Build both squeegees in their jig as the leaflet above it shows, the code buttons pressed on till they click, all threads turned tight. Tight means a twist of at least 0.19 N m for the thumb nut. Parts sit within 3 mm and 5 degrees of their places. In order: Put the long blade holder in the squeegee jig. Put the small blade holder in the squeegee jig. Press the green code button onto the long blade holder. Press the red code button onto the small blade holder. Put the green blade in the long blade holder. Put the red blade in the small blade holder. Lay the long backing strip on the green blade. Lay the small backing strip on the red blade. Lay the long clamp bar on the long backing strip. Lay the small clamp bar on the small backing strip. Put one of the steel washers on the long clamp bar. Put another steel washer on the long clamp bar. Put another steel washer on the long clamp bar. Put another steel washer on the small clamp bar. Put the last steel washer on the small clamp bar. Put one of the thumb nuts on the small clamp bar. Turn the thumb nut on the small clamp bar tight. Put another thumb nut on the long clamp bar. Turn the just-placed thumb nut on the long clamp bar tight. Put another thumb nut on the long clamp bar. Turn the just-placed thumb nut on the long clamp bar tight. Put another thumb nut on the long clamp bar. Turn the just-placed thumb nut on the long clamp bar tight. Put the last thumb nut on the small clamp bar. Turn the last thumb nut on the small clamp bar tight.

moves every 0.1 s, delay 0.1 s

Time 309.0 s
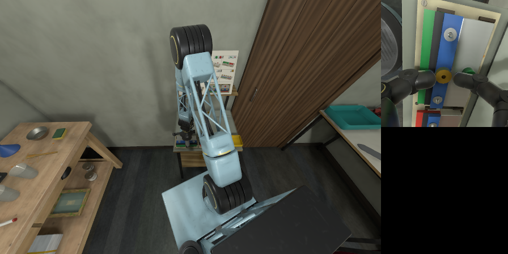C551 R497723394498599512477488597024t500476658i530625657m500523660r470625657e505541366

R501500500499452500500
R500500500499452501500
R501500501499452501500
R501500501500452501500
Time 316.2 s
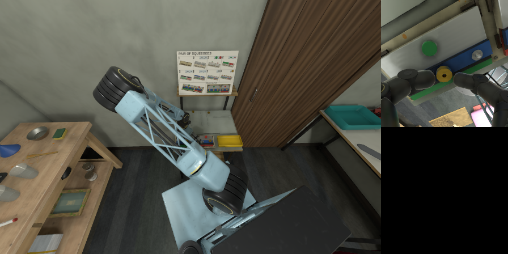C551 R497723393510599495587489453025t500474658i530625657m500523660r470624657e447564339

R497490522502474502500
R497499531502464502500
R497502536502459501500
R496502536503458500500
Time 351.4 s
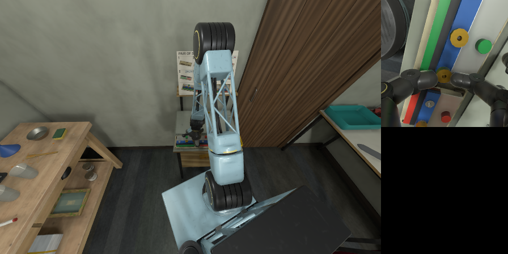C551 R512723394497599511477489597016t500478658i530595676m500518660r470597676e521540369

R500500499500549500500
R499500499500546499500
R499500499500542499500m500490495r500499500
R499500500500532499500
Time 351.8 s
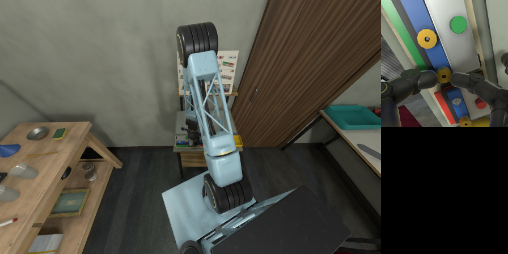C551 R512723393505599510545489589016t500478658i530594676m500518660r470596676e507540366

R500499500500517500500
hold
hold
R500500500
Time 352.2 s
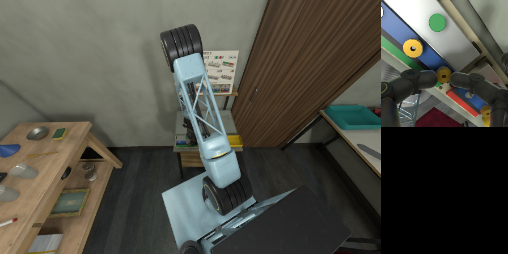C551 R512723393508599508570489571016t500478658i530594676m500518661r470595676e498541363

hold
Rt500503498m500494497
Rt500501500m500499500
Rt500499500m500501500
hold
Rt500498500m500502500
Rt500498500m500502500
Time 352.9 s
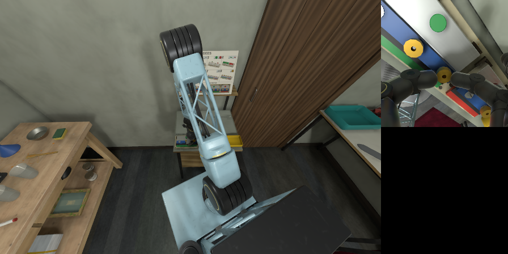C551 R512723394508599508569489572019t500477658i530594676m500520661r470595676e498541363

Rt500497500i500510495m500504500r500510495
Rt500498500i500516491r500517491
Ri500522488r500517490
Ri500516490m500500499r500516489
R500500500500493500500i500512491r500514489
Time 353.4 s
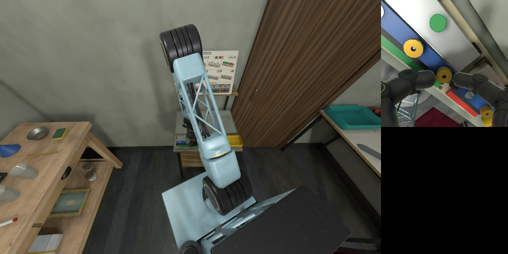C551 R512723394508599508569489572024t500475658i530610668m500523661r470609669e498541363

R501500500500478500500i500506494r500511491
R501501500500465500500i500504496
R501500500500457500500
R500500500500452501500r500502499
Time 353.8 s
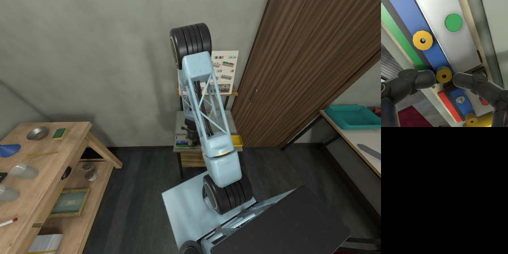C551 R512723393505599510540488591024t500475658i530616664m500522660r470623658e505541365

R500499501500450501500i500505496
R501500501500450501500i500506495
R500500500500451501500
R500500500500451501500i500505496
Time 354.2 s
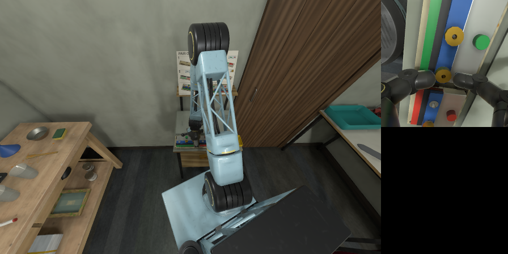C551 R512723394497599511470489595024t500475658i530617663m500522660r470625657e519540369

R501499500500451501500i500505496
R501500500499451501500i500505496
R500500500499451500500i500505496
R500500501500450500500
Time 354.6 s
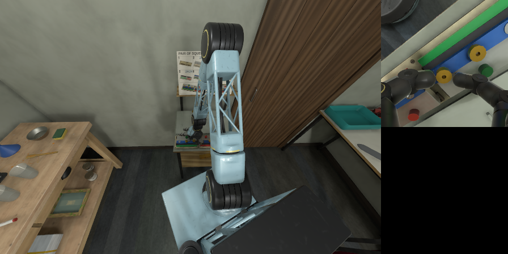C551 R511723394491599507420489559024t500475658i530622660m500522660r470625657e530541371

R500500501500450501500
R501500500499451501500
R501500501499451500500e524507505
R499500500500453500500t500502500m500499500
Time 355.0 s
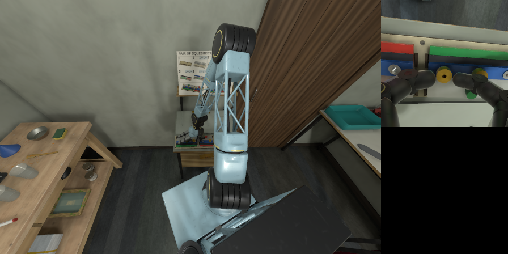C551 R511723393489599498402489483024t500475658i530625657m500522660r470625657e540542373

R499500500500469501500t500505500m500495500
R500500500500488501500t500505500
Rt500504500m500495500
Rt500501500m500499500
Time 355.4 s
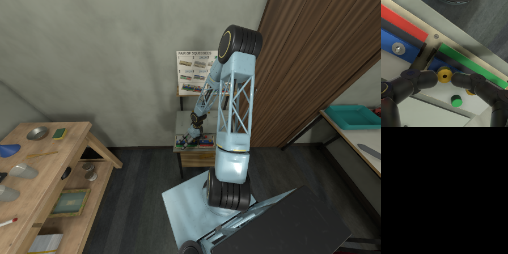C551 R511723393490599494415488448017t500478658i530625657m500519660r470625657e546544374

Rt500502498i500498502m500495497r500499501
Rt500505497i500494505m500491495r500495504
Rt500507496i500493506m500486493r500491507
R500500500500502500500t500507496i500493506m500487493r500492507
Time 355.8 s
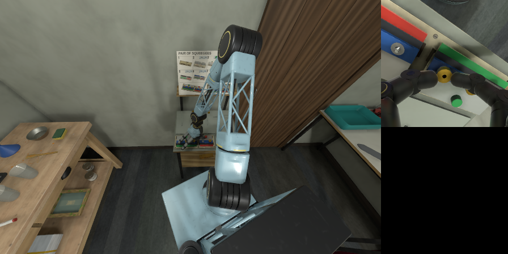C551 R511723393490599494415488449017t500478658i530621660m500519660r470621660e547544374

R500500500500518500500t500508496i500492506m500486493r500492506
R500499500500537500500i500492506r500492506
R500499500500548499500i500492506r500492505
R500499500500550499500i500492505r500492505
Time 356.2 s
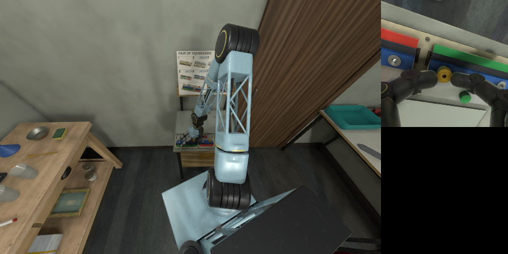C551 R511723393488599498403488480017t500478658i530612667m500519660r470611668e544543373

R500499500500550500500m500487493r500492505
R500499500500550500500t500507496i500497502r500492505
R500500500500550500500i500496502m500488494
R500500499500549499500
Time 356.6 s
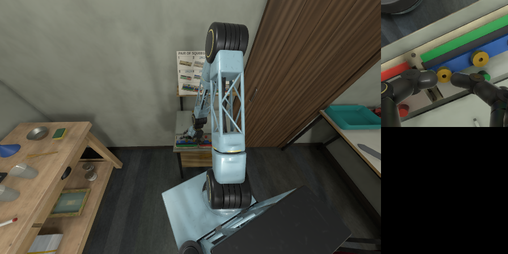C551 R511723394490599506414488550017t500478658i530606671m500518661r470602673e534541371

R500499499500549499500i500497501m500489494
R500500499500549500500i500497502
R500500499500550500500i500496502
R500500499500550499500t500506497
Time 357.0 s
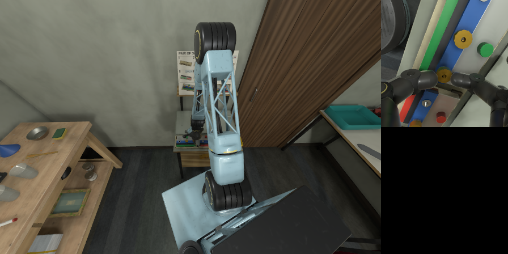C551 R512723394496599511468488594017t500478658i530602674m500519661r470600675e524540370

R499500499500549499500
R499500499500549500500
R500500500500546500500i500498500
R499500500500542499500
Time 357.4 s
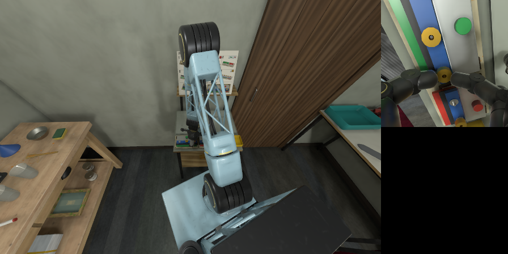C551 R512723393504599511538489592017t500478658i530598675m500519661r470600675e511540367

R499500500500532499500i500497501
R499499500500517500500
hold
hold
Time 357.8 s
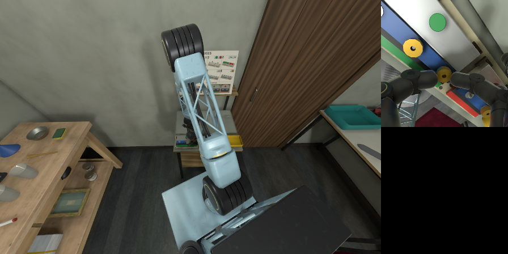C551 R512722393508599508569489571017t500478658i530595676m500518661r470600675e499541363

hold
hold
hold
R500499499
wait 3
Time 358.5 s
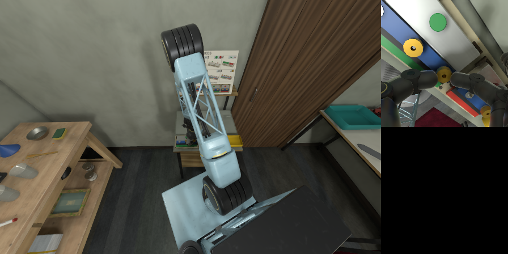C551 R512723393508599508569489571017t500478658i530594676m500518661r470600675e499541363

Rt500503499m500494497
Rt500501500m500499500
Rt500499500m500501500
hold
Rt500498500m500502500
Rt500496500i500511494m500504500r500509494
Rt500498500i500517491r500514491
Ri500517491r500515490
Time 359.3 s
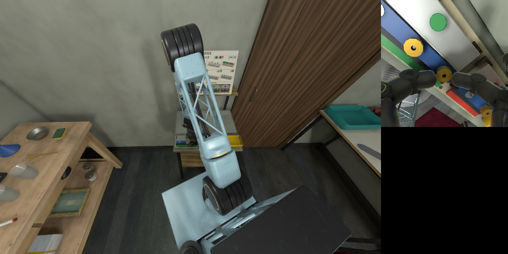C551 R512722393508599508569489571022t500476658i530599674m500521661r470604672e499541363

Ri500516490r500515489
Ri500514489m500500499r500512491
R500500500500493500500i500510491
R501500500500479500500i500507494r500504496
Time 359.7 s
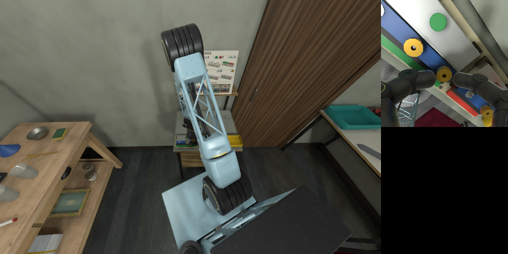C551 R512722393508599508569489572024t500475658i530619661m500523660r470622659e498541363

R501501500500466500500
R501501501500458500500r500501499
R500500501500453501500
R501499500500451501500
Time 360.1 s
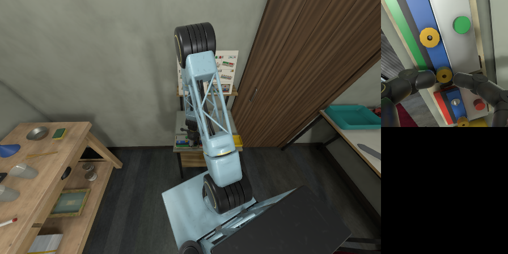C551 R512723393504599511525489596023t500475658i530625657m500522660r470624657e508540366

R502499500500451501500
R500500500500451501500
R500500501500451501500
R501500501500450501500
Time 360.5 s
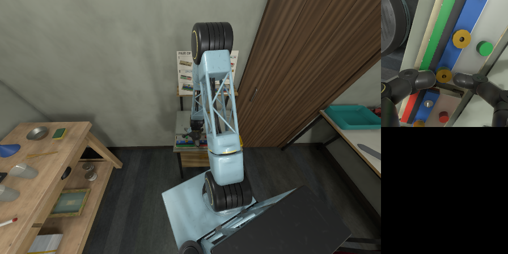C551 R512723394495599510456489589023t500475658i530625657m500522660r470624657e522540369

R501500500500450501500
R500500500500451500500
R500500500500451500500
R500500501499451500500e525505506
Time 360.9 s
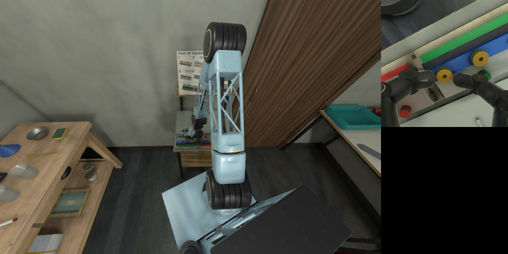C551 R511723393490599505408489537023t500475658i530625657m500522660r470624657e532541371

R501500501499451501500
R500500501499451501500
R500500500500452501500t500501500m500499500e522507505
R500500500500467500500t500505500m500496500
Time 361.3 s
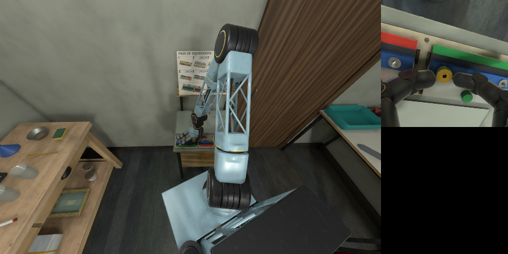C551 R511723393489599496406489468023t500475658i530625657m500522660r470624657e543543373

R499500500500486500500m500495500
Rm500495500
Rt500499500m500499500
Rt500501498i500498502m500496498r500498502
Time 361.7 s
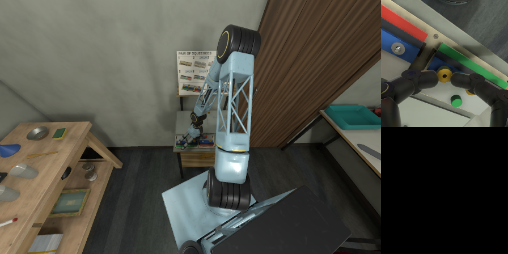C551 R511723393490599494415489448016t500479658i530625657m500519660r470624657e545544374

R500500499500502500500t500502498i500495505m500495497r500494505
R500500499500516500500t500504498i500493506m500493497r500493506
R500499499500535500500i500494505m500493497r500494505
R500499500500547500500t500505498i500494505m500492496r500493505
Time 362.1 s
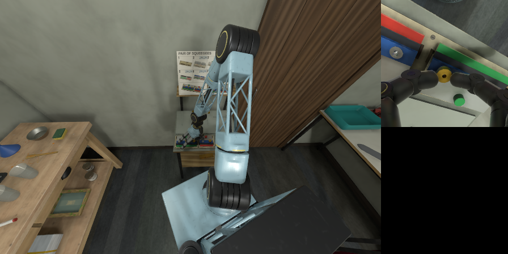C551 R511723393489599496408489462015t500479657i530619662m500518660r470619662e544544374

R500499500500551500500t500506498i500494505m500491496r500494505
R500499500500551500500t500507497i500494504m500490495r500493505
R500499500500550500500i500496503m500489495r500493505
R500499500500550499500i500496502m500489494r500497502
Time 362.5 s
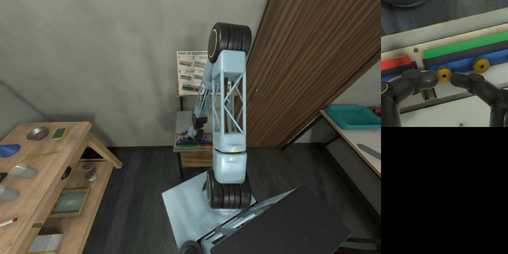C551 R511723394489599504406488532015t500479658i530612667m500518660r470611668e536541372

R500499499500550499500i500494504m500490495r500501499
R500500499500550500500t500506497r500503498
R500500500500549500500i500493504m500491495
R500500500500549499500t500505497i500495503r500503498
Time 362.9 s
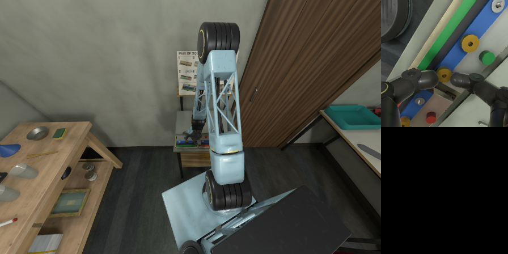C551 R512723394493599509443489582015t500479658i530607670m500518660r470605672e527540370

R499500499500549499500m500492496
R499500499500550499500i500496502
R500500499500549500500t500505498i500498501
R499500500500547500500i500498501
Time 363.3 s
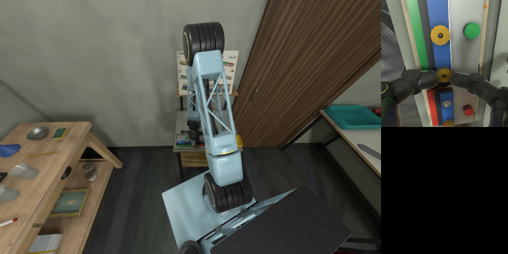C551 R512723393502599511520489597015t500479658i530601674m500518660r470606672e514540367

R499500500500543499500i500498501
R499500500500534499500
R499500500501518499500
hold
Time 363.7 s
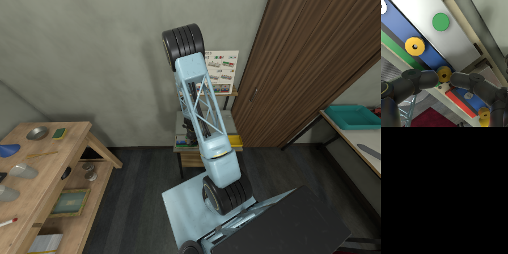C551 R512723393508599508569489572015t500479658i530599675m500518661r470606672e500541363

hold
R500500500500499500500i500499500
hold
Rt500504498i500498500
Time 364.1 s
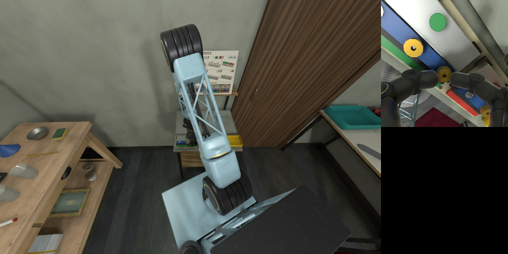C551 R512723393508599509569488571015t500479658i530598675m500518661r470606672e498541363

Ri500497501
hold
hold
R500501500
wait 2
Rt500502499m500496498r500501499
Rt500501500m500499500r500501500
Rt500499500m500501500r500501500
hold
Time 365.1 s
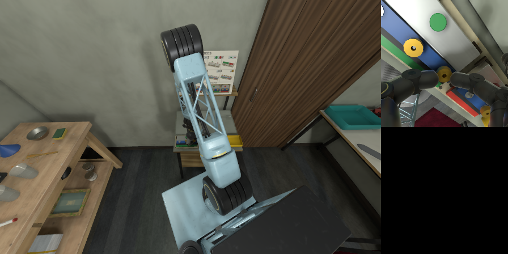C551 R512723393508599509569488571015t500479658i530595676m500518661r470605672e498541363

Rt500498500m500502500
Rt500498500m500502500
Rt500495500m500504500
Rt500497500i500511494r500508495
Ri500519489
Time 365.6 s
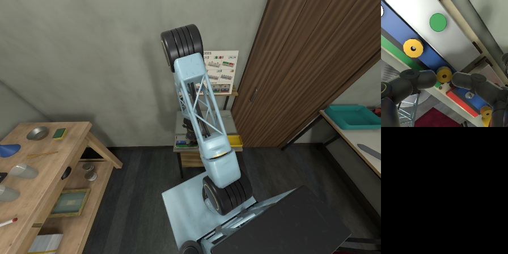C551 R512723393508599509569488571022t500476658i530595676m500521661r470605672e498541363

Ri500520488r500513490
R500500500500493500500i500518488m500500499r500509493
R501500500500478500500i500511492r500514488
R502501500500465500500i500507494r500513489
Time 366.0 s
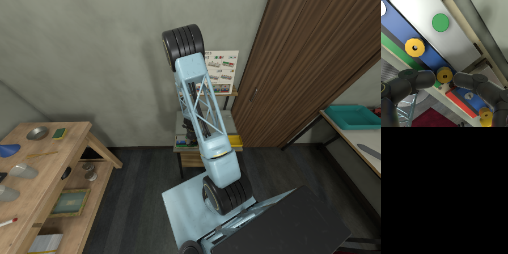C551 R512723393507599509564488576024t500475658i530619662m500523660r470612667e499541364

R501500501500457501500i500504496
R500500501500452501500
R500499501500450501500r500505496
R501500500500450500500r500505496
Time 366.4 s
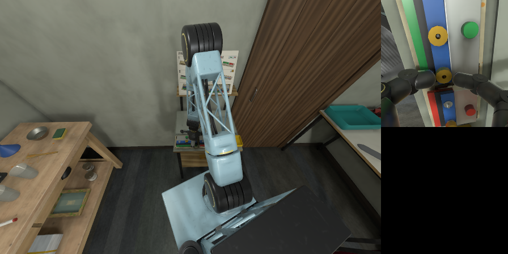C551 R512723394501599512506488599024t500475658i530624657m500522660r470621661e513540368

R501500500500450500500
R500500500499450501500
R500499501499451501500
R501500501500451501500
